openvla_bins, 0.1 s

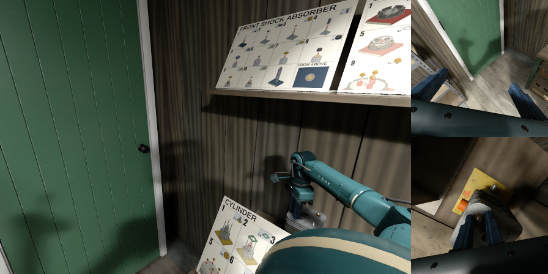R 329 279 675, 1 96 29, 1 -29 96, 20. L -468 200 13, -20 26 94, 91 41 7, 110. Base. Head -50 17. Camera 693, 0 -96 -29

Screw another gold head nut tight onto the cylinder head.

128 128 128 128 89 116 46 128 128 128 128 128 128 255 128 128 128 128 128
